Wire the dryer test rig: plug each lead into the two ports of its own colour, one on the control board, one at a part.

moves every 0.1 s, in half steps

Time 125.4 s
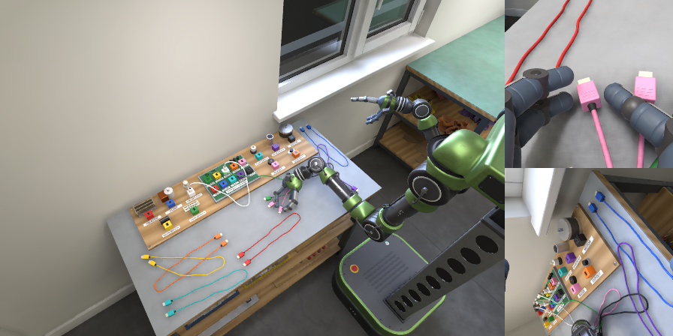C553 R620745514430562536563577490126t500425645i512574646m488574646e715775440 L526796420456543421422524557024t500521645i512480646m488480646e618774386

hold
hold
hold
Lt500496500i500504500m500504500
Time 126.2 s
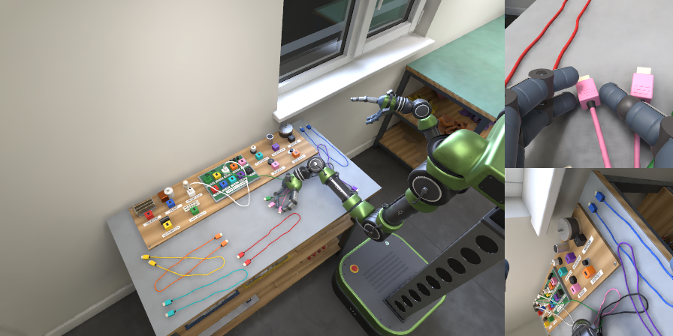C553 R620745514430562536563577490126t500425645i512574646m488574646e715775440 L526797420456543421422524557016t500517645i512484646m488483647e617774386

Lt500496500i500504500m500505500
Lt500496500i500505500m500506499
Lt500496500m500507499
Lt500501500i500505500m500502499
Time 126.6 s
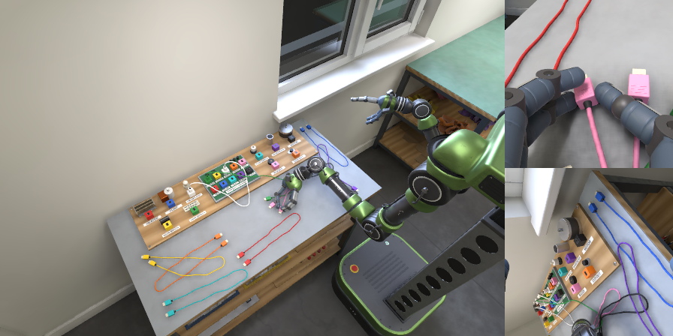C553 R620745514430562536563577490126t500425645i512574646m488574646e715775440 L526797420456543421422524557009t500513645i512489646m488484648e617774386

Li500505500
Li500505500
Lt500499500i500502500
Lt500485493i500509495m500514495
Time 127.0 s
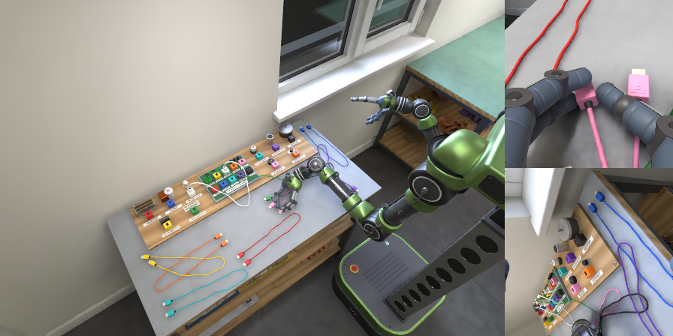C553 R620745514430562536563577490126t500425645i512574646m488574646e715775440 L526797420456543421422524557008t500515645i512494647m488484647e617774386

Lt500471483i500520488m500525488
Lt500464475i500526483m500534482
Lt500469478i500520487m500534482
Lt500471480i500517489
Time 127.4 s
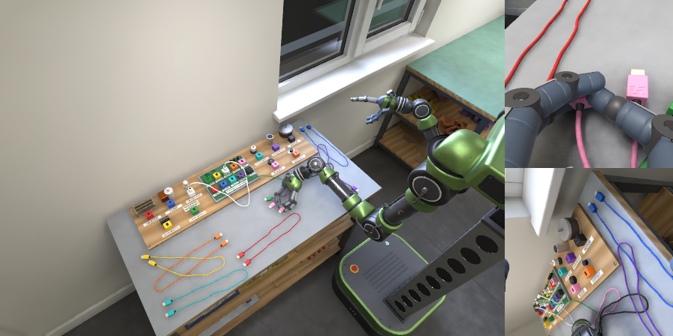C553 R620745514430562536563577490126t500425645i512574646m488574646e715775440 L526797421456543421422524557000t500505641i512503641m488483648e617774386

Lt500473481m500536480
hold
hold
L501494497505500496500
L500486500510502489500
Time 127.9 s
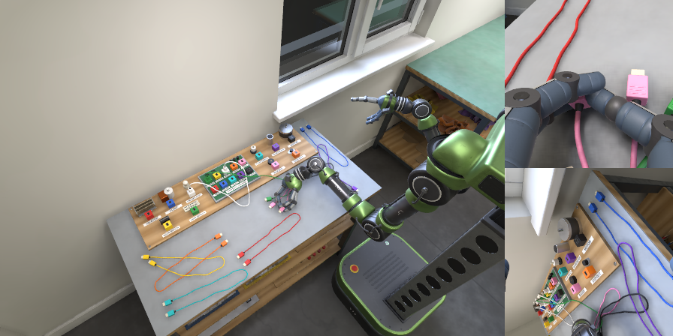C553 R620745514430562536563577490126t500425645i512574646m488574646e715775440 L526797421456544422422524557000t500505641i512504641m488483648e617774386

L499474503517504481500t500475484i500515491m500534482
L500464509524508475500t500479488i500511494m500530485
L498458519528510471500t500484492i500507496m500526488
L498454529530512470500t500489496i500503499m500521491
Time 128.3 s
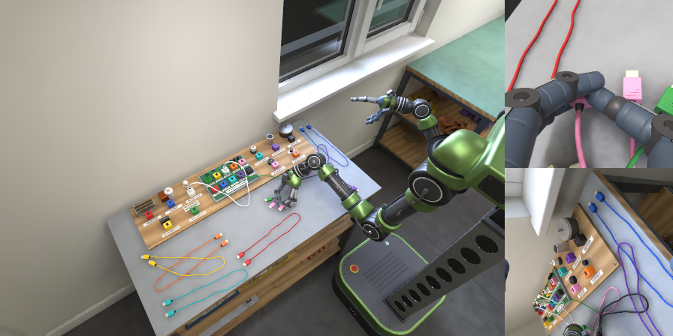C553 R620745514430562536563577490126t500425645i512574646m488574646e715775440 L526792422460558429427527563000t500506641i512503642m488483648e616774386

L495454542532514469500t500490496i500502499m500520492
L493454552533516471500
L492456559533516471500t500488494i500504498
L491456562533516471500
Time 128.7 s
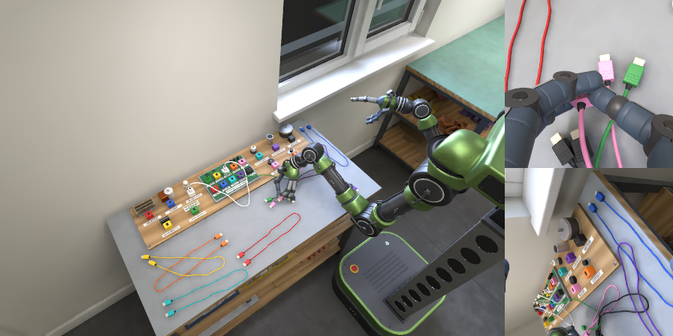C553 R620745514430562536563577490126t500425645i512574646m488574646e715775440 L525785431466576445438526574000t500507642i512502642m488483648e610772391

L491458564533516471500
L491458564535518470500
L492462563535518470500
L491464562532518469500
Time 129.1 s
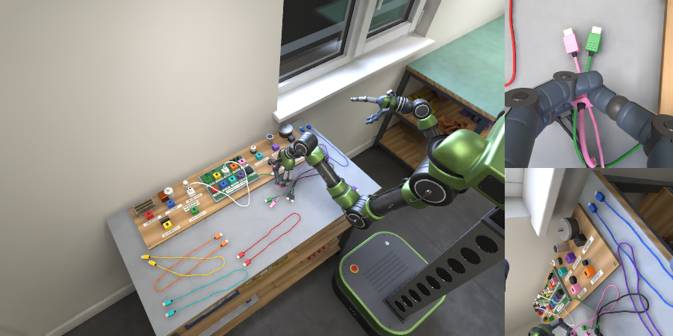C553 R620745514430562536563577490126t500425645i512574646m488574646e715775440 L524779442476590464450520584000t500507642i512502642m488483648e601769397

L492468559532518469500
L491470560532518469500
L490474562532516469500
L489480565532516469500
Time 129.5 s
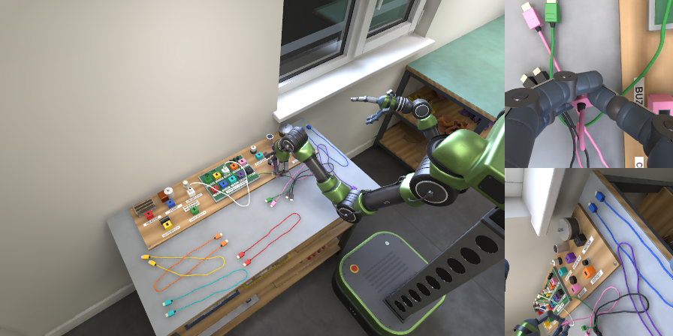C553 R620745514430562536563577490126t500425645i512574646m488574646e715775440 L522774453490598483462512592000t500507642i512502642m488483648e591764401

L488488568532518469500
L486496569532518469500t500486493i500506497m500521491
L484504565533518471500t500482490i500509495m500524489
L487512561535518470500t500479487i500511493m500527487
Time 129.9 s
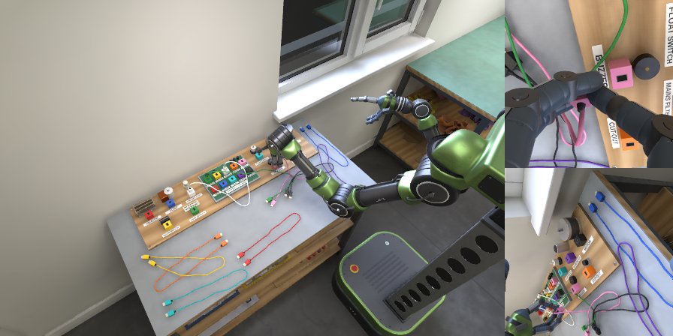C553 R620745514430562536563577490126t500425645i512574646m488574646e715775440 L520774466508600501473501596000t500507642i512502642m488483648e583759404

L488520550534516469500t500476485i500514492m500530485
L492524539532516469500t500474483i500516490m500533483
L492524526528514471500t500471480i500518488m500536480
L496522515526512475500t500473482i500515490m500535482
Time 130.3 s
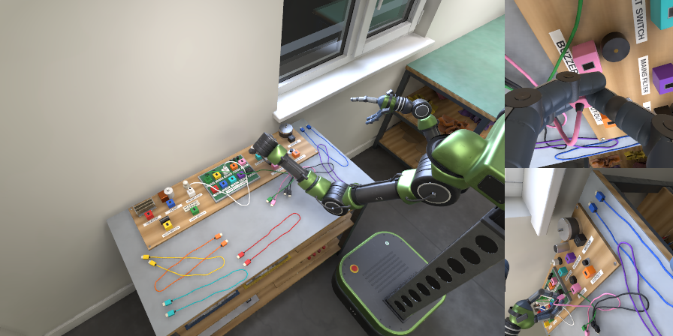C553 R620745514430562536563577490126t500425645i512574646m488574646e715775440 L519778474526595518481487597000t500506641i512504641m488483648e577755404

L498518505519508480500t500478487i500511493m500531485
L501512502516506486500t500484491i500507496m500527488
L500506500509502491500t500489495i500503498m500522490
Lt500490496i500502499m500521491
